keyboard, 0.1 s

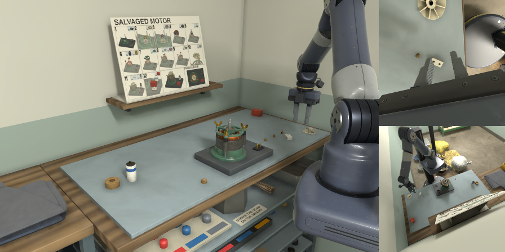R 452 420 1200, -1 100 -1, 73 0 -68, 36. Base. Camera 514, 0 35 94, 100 0 0

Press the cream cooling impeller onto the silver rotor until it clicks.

> d17 f7 w13 q1
